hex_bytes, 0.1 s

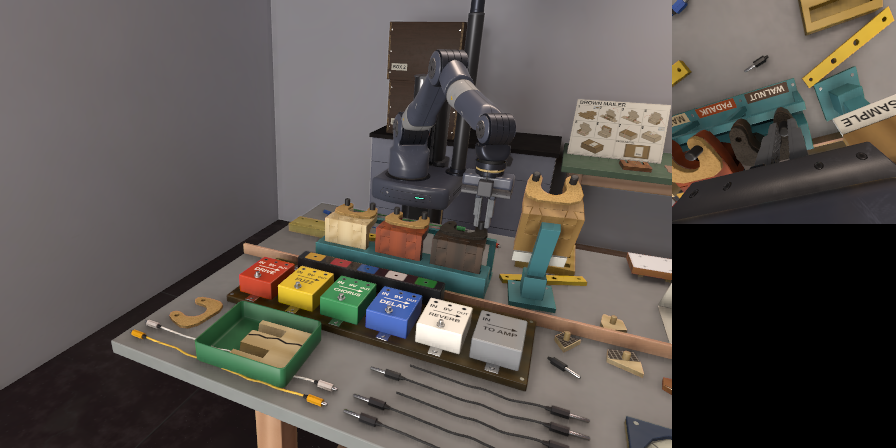R 359 418 1034, 0 100 1, 90 0 -43, 14. Base. Camera 578, 1 38 92, 100 -1 0

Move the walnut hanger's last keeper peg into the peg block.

7EB8017DF7F3845800EE4800800800
